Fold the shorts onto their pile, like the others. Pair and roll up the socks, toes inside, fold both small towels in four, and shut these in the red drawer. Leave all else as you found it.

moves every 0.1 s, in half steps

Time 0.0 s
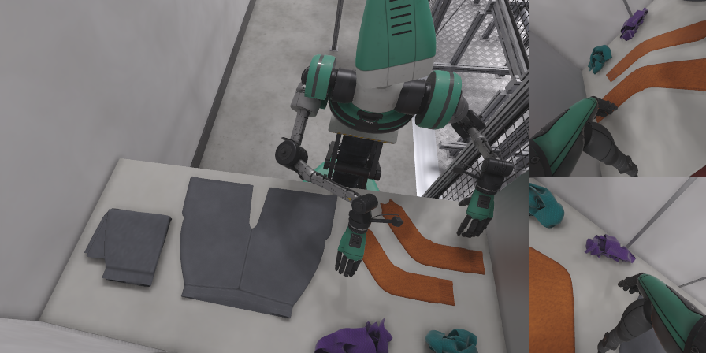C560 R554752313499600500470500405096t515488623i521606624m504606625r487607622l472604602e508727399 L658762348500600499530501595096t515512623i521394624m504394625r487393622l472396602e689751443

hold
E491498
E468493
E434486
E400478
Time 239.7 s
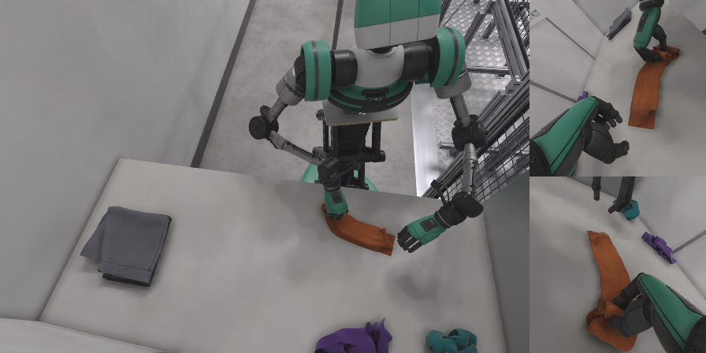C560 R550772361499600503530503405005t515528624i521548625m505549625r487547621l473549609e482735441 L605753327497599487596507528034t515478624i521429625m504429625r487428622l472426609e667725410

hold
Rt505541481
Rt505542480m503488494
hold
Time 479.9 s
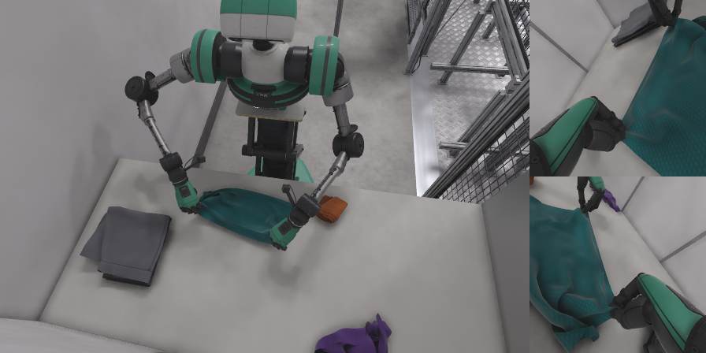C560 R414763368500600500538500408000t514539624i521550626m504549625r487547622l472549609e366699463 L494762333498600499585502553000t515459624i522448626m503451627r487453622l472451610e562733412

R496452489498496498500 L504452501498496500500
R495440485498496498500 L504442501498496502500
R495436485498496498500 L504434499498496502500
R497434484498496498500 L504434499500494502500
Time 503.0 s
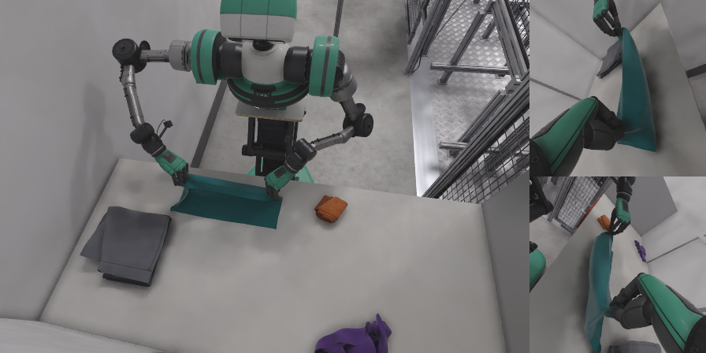C560 R404739387496598480589494454000t514540624i521550626m504550625r487547622l472549609e362674484 L491751374495597476593513534000t514455623i522449626m502450627r487453622l472451610e577739441

hold
hold
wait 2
R502506500502494502500 L501500496502500500500
R504512499504488501500 L504502491504498499500
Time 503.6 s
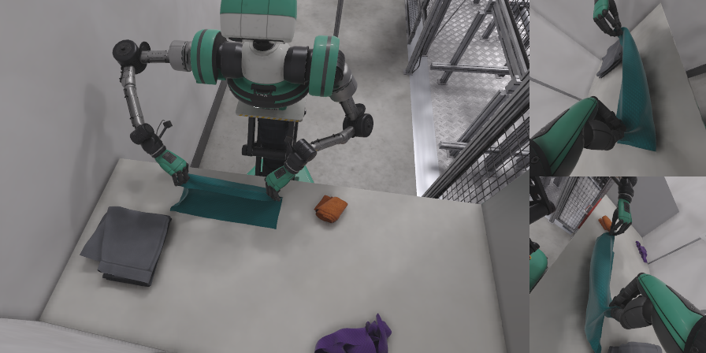C560 R405739387496598480590495457000t514540624i521550626m504550625r487547622l472549609e361675483 L492751374495597477593513534000t514455623i522449626m502450627r487453622l472451610e577739441

R506518497506484501500 L507506484508496500500
R506524497507482503500 L509508482510496500500
R506526497507480503500 L507508482508496498500
R506528499507482503500 L505508483506496499500e488504490
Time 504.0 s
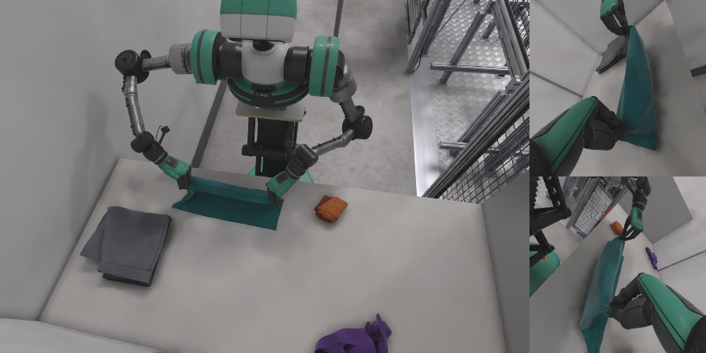C560 R406744387497599484595498468000t514540624i521550626m504550625r487547622l472549609e361682478 L493753371496598482592510537000t514455623i522449626m502450627r487453622l472451610e576739438

R506526499507484503500 L503510485506498499500e486504492
R504528499507486503500 L503510485506498499500
R504528497506488501500 L502508487504498499500
R503528495506490499500 L502508487504498499500
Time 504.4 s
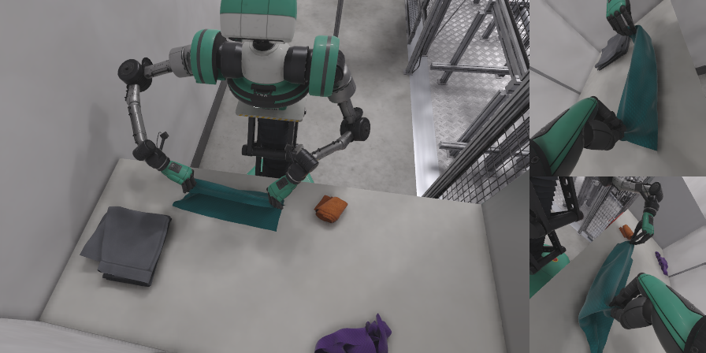C560 R407750386498599489597500477000t514540624i521550626m504550625r487547622l472549609e362689473 L493755368497599486592508539000t514455623i522449626m502450627r487453622l472451610e573740436

R501528496504492499500 L500508490504498499500
R501528496504492501500 L500508490504498499500
R501526496504494501500 L500508492502498500500
R501520496504494501500 L500506492502498500500
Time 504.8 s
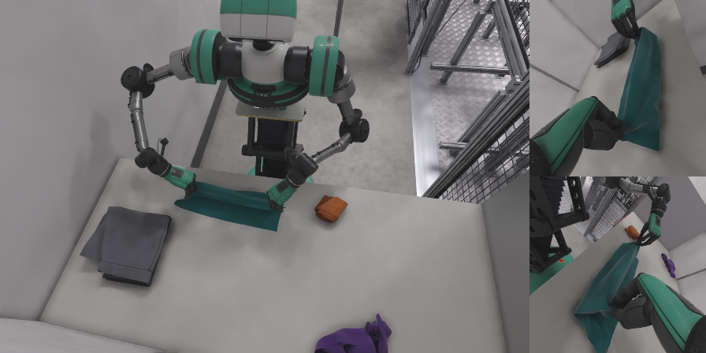C560 R407756385498600492598500482000t513540624i521550626m504550625r487547622l472549609e363694470 L493757366498599488591507540000t514455623i522449626m502450627r487453622l472451610e572740435

R500516498 L501504494502498500500
R500510498502498500500 L499502496
R500506500
hold
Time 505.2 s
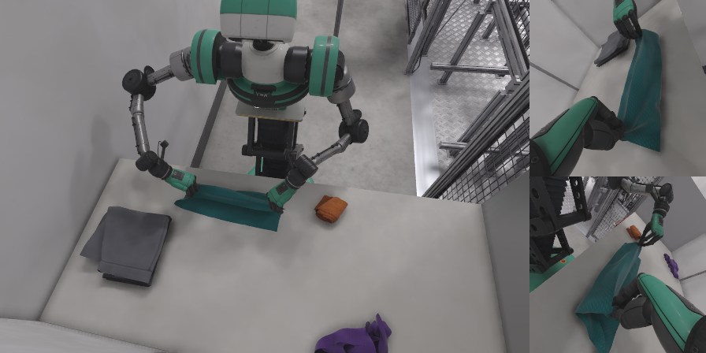C560 R407758385498600493599500484000t513540624i521550626m504550625r487547622l472549609e364696468 L493757365498599489591506541000t514455623i522449626m502450627r487453622l472451610e572740434

L502500500
hold
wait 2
R500500498500504500500 L499502496502500500500
R500502498502512500500 L499504494502498500500
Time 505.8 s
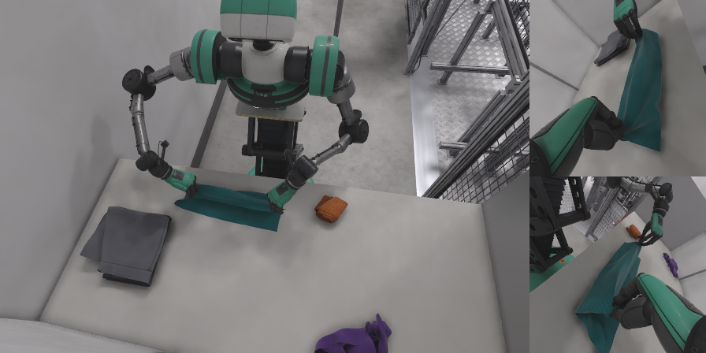C560 R407758385498600493598501482000t513540624i521550626m504550625r487547622l472549609e364696468 L493758365498599490591506541000t514455623i522449626m502450627r487453622l472451610e572740434

R499504496502520498500 L498506488504498499500
R499506494502526498500 L497508484504496499500
R497506494502530498500 L497508482504496501500
R497508496502530498500e496484511 L497510484504498501500
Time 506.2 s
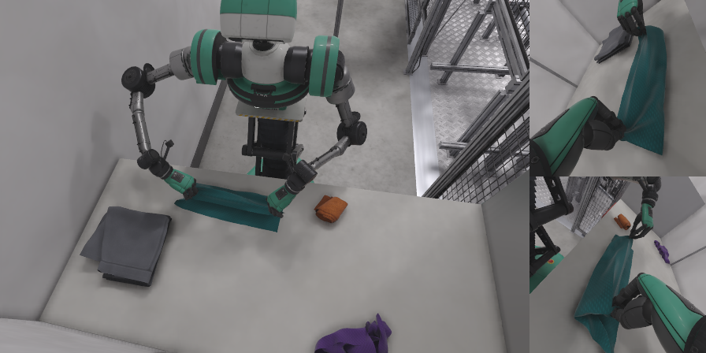C560 R407759384499600495594500466000t514540624i521550626m504550625r487547622l472549609e364694470 L493759362498600492590505543000t514455623i522449626m502450627r487453622l472451610e570740432

R499506496502526498500e496484509 L497508486504498499500
R499504494502522500500 L498506488
R499504496502518500500 L498506490502498500500
R500502498500512500500 L498504492502498500500
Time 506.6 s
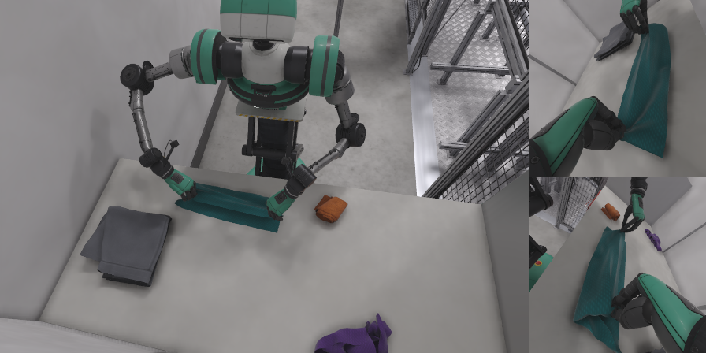C560 R406761383499600497587499451000t514540624i521550626m504550625r487547622l472549609e363692472 L492761360499600495590503544000t514455623i522449626m502450627r487453622l472451610e568740430

R500500500500506498500 L499502496
R500500500
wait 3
Rt506535481i497478489
Rt505528487i497482492m500492496
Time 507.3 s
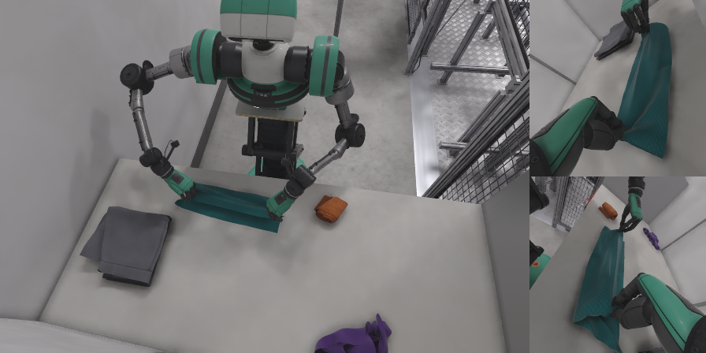C560 R406761383500600497586499449000t514540624i522550626m504550625r487547622l472549609e363692472 L492761359499600495589503545000t514455623i522449626m502450627r487453622l472451610e568740429

Rt504520492i498486494m500494497
Rt503516494i498489495m500495498
Rt502514496i498491497m501496499
Rt502511497i498492497m501497499
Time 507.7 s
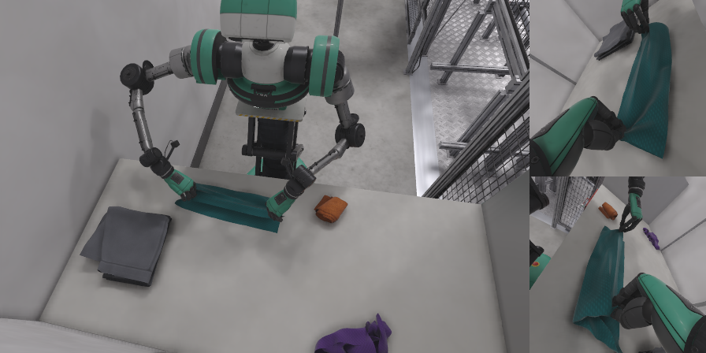C560 R406761383500600497586499449000t514539625i522551626m504551626r487547622l472549609e363692472 L492761359499600495589503545000t514455623i522449626m502450627r487453622l472451610e568740430

Rt502509497i498492497
Rt502508497i499492497
Rt502508498i499493498m500497499
R498500500t502507498
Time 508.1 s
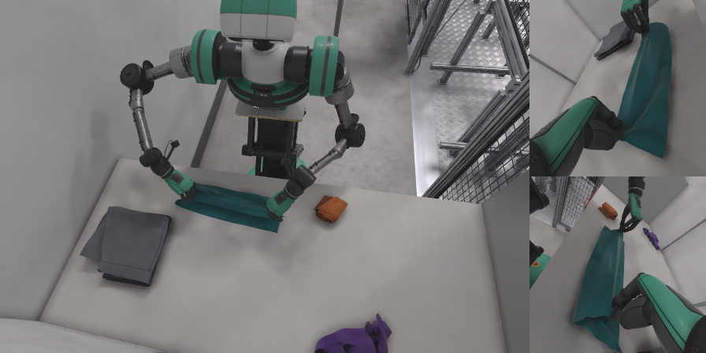C560 R406761383500600497586499449000t513538625i522550626m504551626r487547622l472549609e363692472 L492761359499600495589503545000t514455623i522449626m502450627r487453622l472451610e568740430

R496500501i499495498
R494500501
R492498502
R493498503t502506499
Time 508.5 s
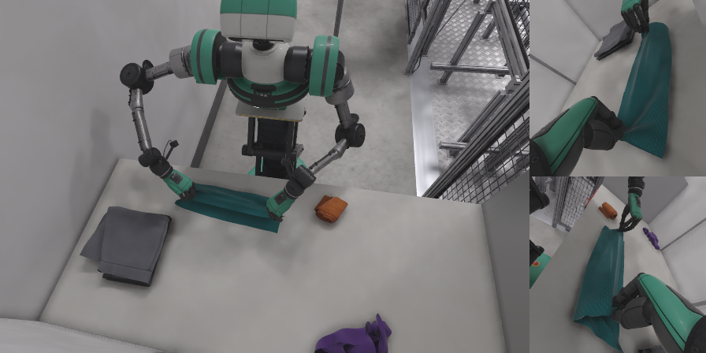C560 R405761383500600497586498448000t513538625i522551626m504551626r487547622l472549609e363692472 L492761359499600495589503545000t514455623i522449626m502450627r487453622l472451610e568740430

R493500503
R492500502
R492500502
R492500502
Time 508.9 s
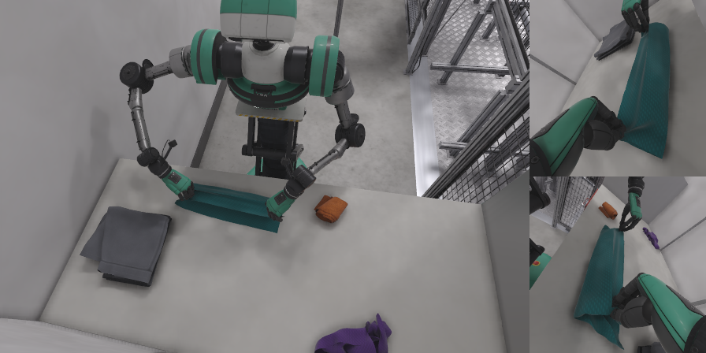C560 R404761384500600497586498449000t514539625i522552626m504551626r487547622l472549609e363691473 L492761359499600495589503545000t514455623i522449626m502450627r487453622l472451610e568740430

R492500502
R492500502
R494500501500500502500
hold
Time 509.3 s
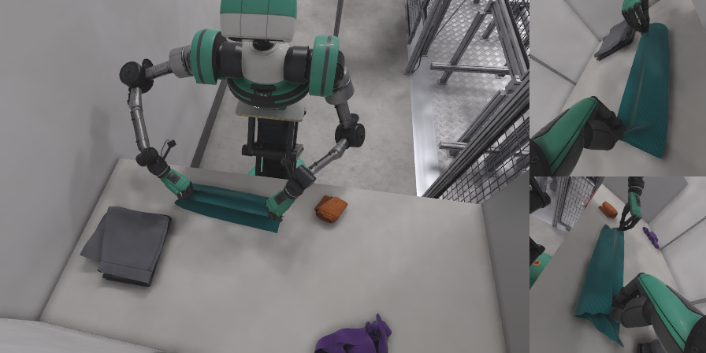C560 R403761384500600497586499448000t514539625i522553626m504551626r487547622l472549609e363691473 L492761359499600495589503545000t514455623i522449626m502450627r487453622l472451610e568740430

R500500500500500500500 L500500500
hold
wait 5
R498498500t501505499i499493498m500498499
R496498501t501504499
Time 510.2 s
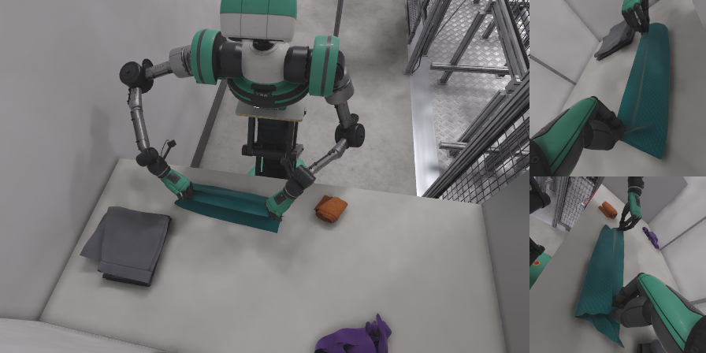C560 R403761384500600497586498448000t514539625i522553626m504551626r487547622l472549609e363691473 L491761359499600495589503545000t514455623i522449626m502450627r487453622l472451610e567740430

R492498502
R493500503
R493500503
R492500502
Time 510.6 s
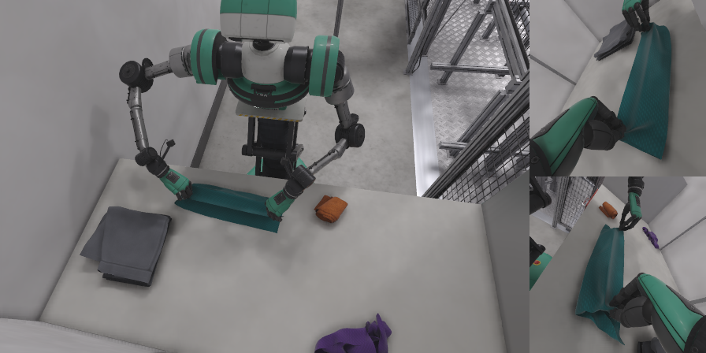C560 R402761384500600497586498448000t515539625i522553627m504551626r487547622l472549609e363690474 L491761359499600495589503544000t514455623i522449626m502450627r487453622l472451610e567740429

R490498500
R490498502500500502500
R490500502
R490500502
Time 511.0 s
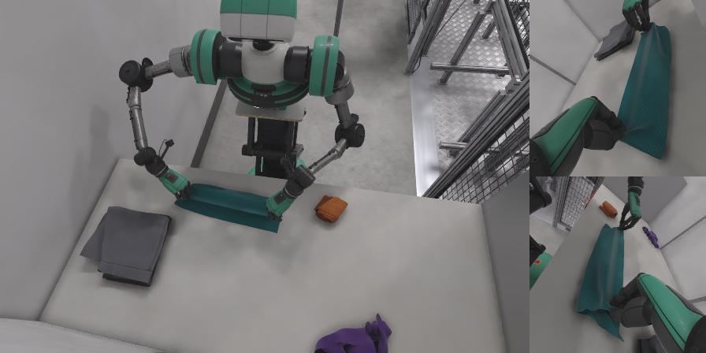C560 R401761384500600497586499448000t515539625i522555627m504551626r487547622l472549609e362690474 L491761359499600495590503544000t514455623i522449626m502450627r487453622l472451610e567740429

R490500502
R500500500500500500500 L500500500500500500500
hold
hold
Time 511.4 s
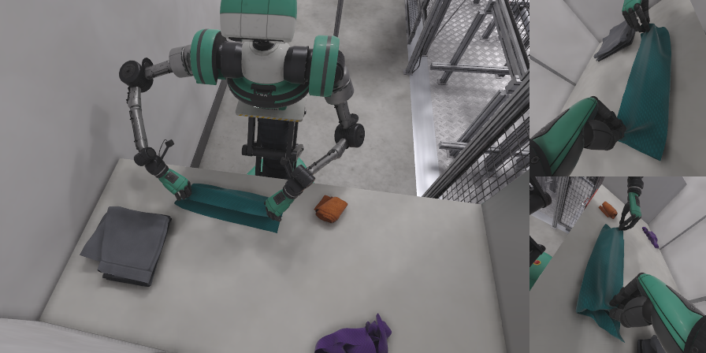C560 R401761384500600497586498448000t515539625i522554627m504551626r487547622l472549609e362690474 L491761360498600496590504544000t514455623i522449626m502450627r487453622l472451610e567740430

R498498500
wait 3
R496498501500500502500
R494498501
R492500502
